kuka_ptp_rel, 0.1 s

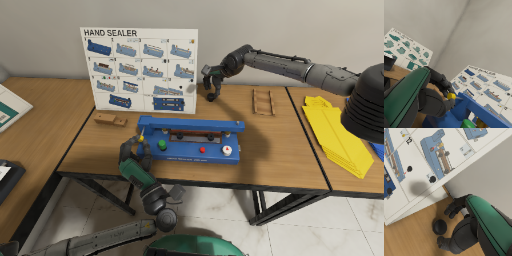R joints 93 14 -102 52 86 -39 12, 697 -30 52, 0 0 -100, 87 50 0, 47, tips 15 16 124, 23 77 125, 7 77 125, -10 40 66, -22 39 59. L joints 14 37 -68 115 -83 -108 156, 403 183 92, 99 11 -11, 4 -87 -50, 8, tips 14 -36 124, 23 -59 125, 7 -59 125, -10 -43 56, -22 -41 51. Torso joints 213. Base. Head 4 43. Camera 151 6 494, 61 6 -79, 8 -100 -1

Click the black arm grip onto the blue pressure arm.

R: PTP_REL {A1 0.10, A2 0.05, A3 0.02, A4 0.09, A5 0.00, A6 -0.06, A7 0.04}
R: GRIP(47.2)
L: PTP_REL {A1 0.00, A2 0.04, A3 0.08, A4 0.15, A5 -0.02, A6 0.05, A7 -0.11}
L: GRIP(0.0)
